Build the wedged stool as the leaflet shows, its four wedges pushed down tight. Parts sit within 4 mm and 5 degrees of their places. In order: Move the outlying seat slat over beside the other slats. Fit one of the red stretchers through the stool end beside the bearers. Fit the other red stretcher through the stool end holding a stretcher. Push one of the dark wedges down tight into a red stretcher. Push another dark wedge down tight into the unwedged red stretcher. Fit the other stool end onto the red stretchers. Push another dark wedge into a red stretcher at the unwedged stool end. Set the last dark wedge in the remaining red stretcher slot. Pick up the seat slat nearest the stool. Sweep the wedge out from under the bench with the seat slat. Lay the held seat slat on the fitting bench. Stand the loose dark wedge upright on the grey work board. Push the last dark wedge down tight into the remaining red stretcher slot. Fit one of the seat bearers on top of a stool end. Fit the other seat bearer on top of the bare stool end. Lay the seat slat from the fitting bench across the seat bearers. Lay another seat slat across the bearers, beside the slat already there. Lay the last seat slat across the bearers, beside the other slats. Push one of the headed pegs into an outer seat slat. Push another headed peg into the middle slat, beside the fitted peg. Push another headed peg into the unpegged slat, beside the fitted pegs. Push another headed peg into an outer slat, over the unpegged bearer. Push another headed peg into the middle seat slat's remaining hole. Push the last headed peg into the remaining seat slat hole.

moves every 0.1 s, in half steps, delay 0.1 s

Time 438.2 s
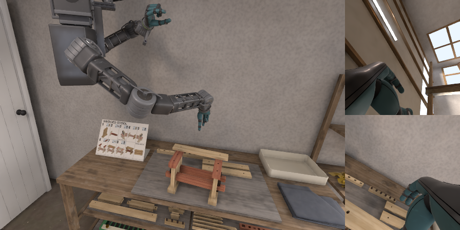C520 R542607494498600500532501595066t515506624i524588626m506588625r490540566e467553413 L491467468588500453541547578022t516479624i515428625m507457574r490460566e429469595

R404520469
R399520466
R399522466 L500500500
R397522465
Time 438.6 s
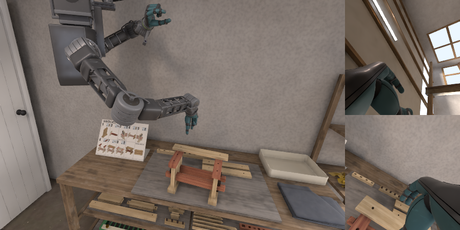C520 R522611487499600500532501595066t515506624i524588626m506588625r490540566e455552396 L491467468588500453541547578022t516479624i515428625m507457574r490460566e429469595

R398522468
R398520468
R398522468
R399522466500498500500
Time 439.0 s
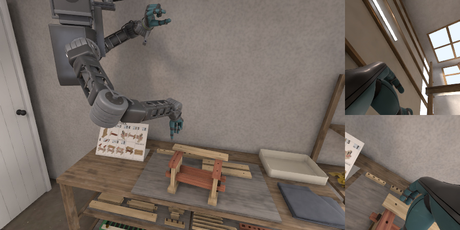C520 R500616480498600500532501595066t515506624i524588626m506588625r490540566e445546383 L491467468588500453541547578022t516479624i515428625m507457574r490460566e429469595

R407520469
R416518472
R435514479
R453510485
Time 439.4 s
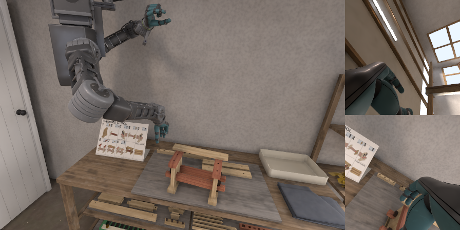C520 R481620474499600500532501595066t515506624i524588626m506588625r490540566e438538375 L491467468588500453541547578022t516479624i515428625m507457574r490460566e429469595

R476504493
hold
hold
hold
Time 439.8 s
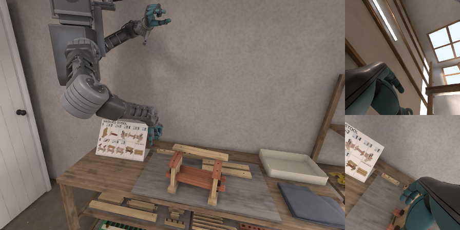C520 R477621472498600500532501595066t515506624i524588626m506588625r490540566e438536374 L491467468588500453541547578022t516479624i515428625m507457574r490460566e429469595

B502499503
B504498509
B506496515
R500500500 B508495521
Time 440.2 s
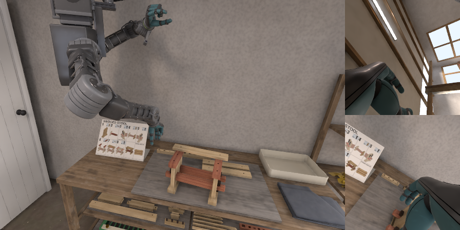C520 R479621475498600500529501596066t515506624i524588626m506588625r490540566e442536375 L493467470590500455539547579022t516479624i515428625m507457574r490460566e428469596

B511494527
B513492533
B516489539
B519486545
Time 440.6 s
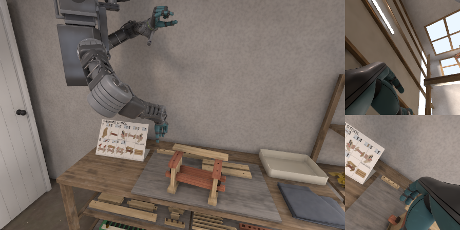C520 R488621484498600499519501598066t515506624i524588626m506588625r490540566e459536380 L503467481594500465530547583022t516479624i515428625m507457574r490460566e425469599

B521484550
B523481555
B526478560
B528474565
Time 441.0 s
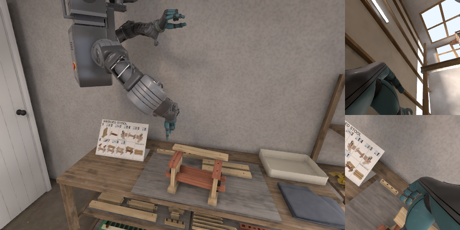C520 R500621496498600499505501600066t515506624i524588626m506588625r490540566e489536391 L515467496598500479518547586022t516479624i515428625m507457574r490460566e421469602

B529470569
B530465572
B530461575
B530457579
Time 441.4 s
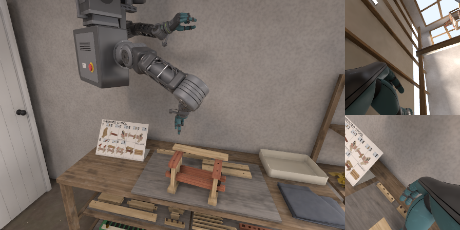C520 R516621514499600499484501599066t515506624i524588626m506588625r490540566e527536408 L530467516600500500500547588022t516479624i515428625m507457574r490460566e417469600

B530453582
B528449584
B525445586
B523442588
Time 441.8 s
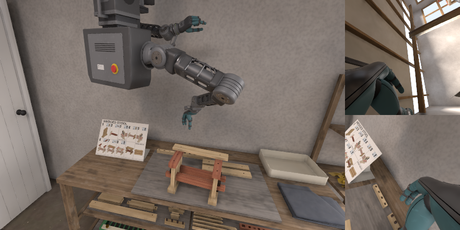C520 R531621533499600499461501592066t515506624i524588626m506588625r490540566e567536433 L544467538597500524479547585022t516479624i515428625m507457574r490460566e414469593

B520439589
B516437589
B511436588
B507436588
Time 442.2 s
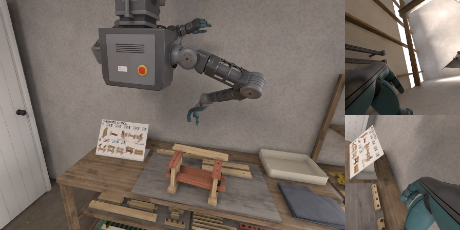C520 R543621550499600498438501579066t515506624i524588626m506588625r490540566e603536462 L554467558588500548458547577022t516479624i515428625m507457574r490460566e414469577

B504437588
B500439587
B495441585
B492444583
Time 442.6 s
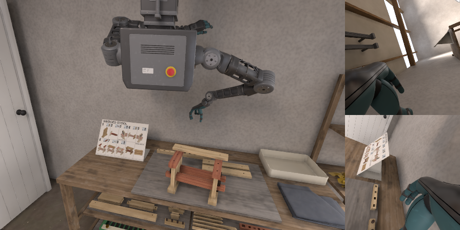C520 R548621561500600498420501561066t515506624i524588626m506588625r490540566e628536492 L557467573573500569440547564022t516479624i515428625m507457574r490460566e416469556

B489447580
B487452577
B485456574
B484460570
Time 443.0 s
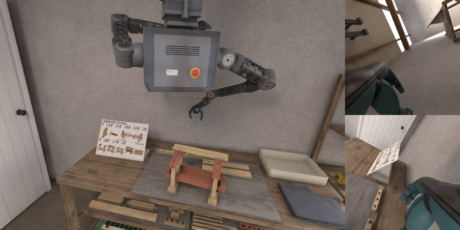C520 R548621568500600498409501541066t515506624i524588626m506588625r490540566e642536519 L554467581555500583427547549022t516479624i515428625m507457574r490460566e421469532

B484464566
B484468562
B484473557
B485477552
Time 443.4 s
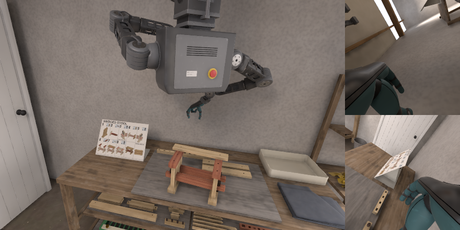C520 R545621570501600498403501524066t515506624i524588626m506588625r490540566e646536539 L548467584539500592419547534022t516479624i515428625m507457574r490460566e426469512

B486480546
B487484541
B489487535
B491489530
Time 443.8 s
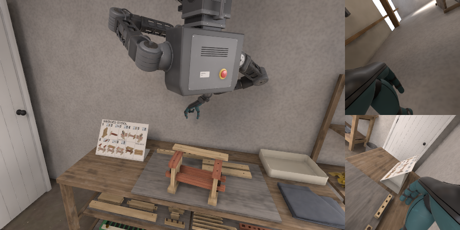C520 R540621569501600498401501511066t515506624i524588626m506588625r490540566e645536551 L542467584528500596415547524022t516479624i515428625m507457574r490460566e430469497

B493492524
B495494517
B497497511
hold
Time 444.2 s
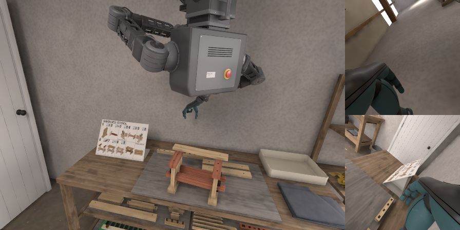C520 R538621569501600498400501506066t515506624i524588626m506588625r490540566e644536556 L539467583522500598414547520022t516479624i515428625m507457574r490460566e432469491

hold
hold
hold
hold
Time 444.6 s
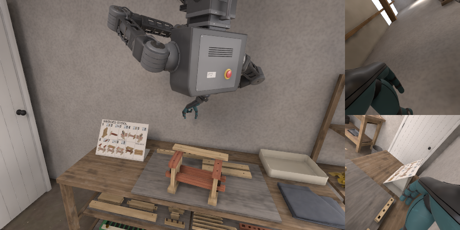C520 R538621569501600498400501506066t515506624i524588626m506588625r490540566e643536556 L539467583522500598414547519022t516479624i515428625m507457574r490460566e432469491

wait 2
R502504501498502499500
R504512500499506497500
R510520499498510496500
R516528500495514492500
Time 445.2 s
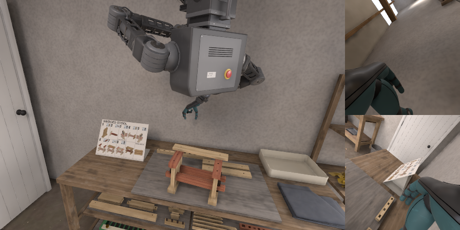C520 R539623569502600497400502510066t515506624i524588626m506588625r490540566e643537556 L539467583522500598414547519022t516479624i515428625m507457574r490460566e432469491

R521536501494518491500
R523544500495522490500
R530554497493526489500
R534560497494530487500e498520487
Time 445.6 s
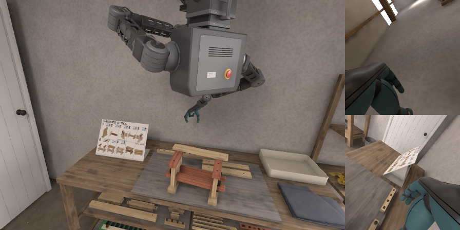C520 R545634568509599490404512527066t515506624i524588626m506588625r490540566e643541553 L539467583522500598414547519022t516479624i515428625m507457574r490460566e432469491

R540564496494534487500e499520486
R544568494494538487500e500524481
R549574488495540485500e500528477
R552576485498542485500e499530474
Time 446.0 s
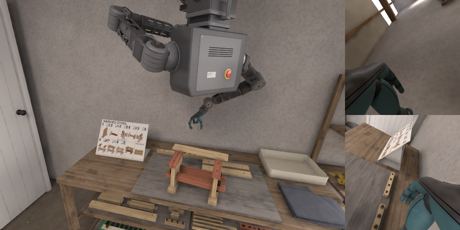C520 R554646567515597484415521548066t515506624i524588626m506588625r490540566e643546550 L539467583522500598414547519022t516479624i515428625m507457574r490460566e432469491

R558578482499546486500e502530471
R560578478500548488500e502530466
R565576474505548489500e501528463
R565572470506546490500e502528462
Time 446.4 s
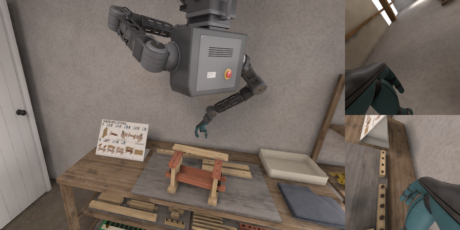C520 R566663562518596478438528573066t515506624i524588626m506588625r490540566e643552543 L539467583522500598414547519022t516479624i515428625m507457574r490460566e432469491

R567570466509546494500e503528457
R566566461510546495500e504526455
R565560458511544497500e502522454
R563554454514542499500e502520454
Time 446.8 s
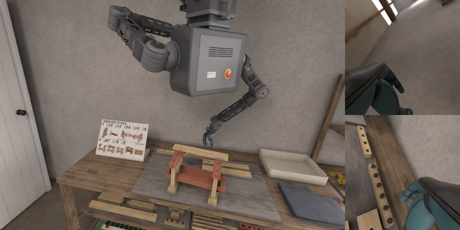C520 R580677554515597479467525591066t515506624i524588626m506588625r490540566e644557534 L539467583522500598414547519022t516479624i515428625m507457574r490460566e432469491

R562546451515540502500e503518453
R557540448516536505500e506516452
R555534449515532507500e505514454
R549528446515530509500e504510455
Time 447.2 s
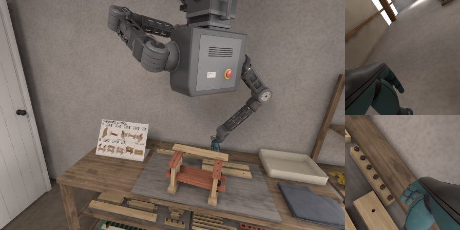C520 R592686544507599486492514599066t515506624i524588626m506588625r490540566e645561524 L539467583522500598414547519022t516479624i515428625m507457574r490460566e432469491

R544522447514526511500e502508454
R539516447513524513500e503506457
R533512450512520512500e502504462
R527508451510518511500e501504463
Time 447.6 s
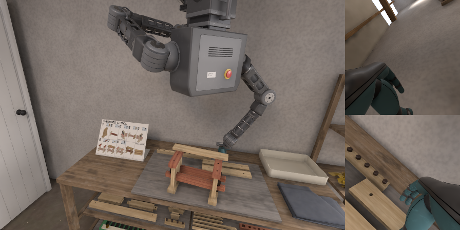C520 R600689534497600495508505600066t515506624i524588626m506588625r490540566e645562516 L539467583522500598414547519022t516479624i515428625m507457574r490460566e432469491

R524506454509514512500e502502466
R521502459507512511500
R517500464505510510500
R512500470504508509500
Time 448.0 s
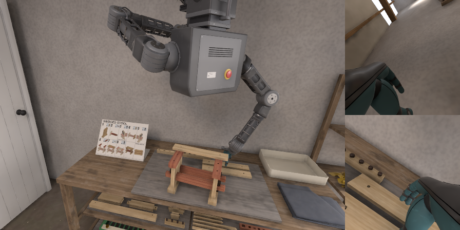C520 R604690525489599501517501598066t515506624i524588626m506588625r490540566e646562509 L539467583522500598414547519022t516479624i515428625m507457574r490460566e432469491

R508500475502506508500
R505500484501504505500
R502500492
hold
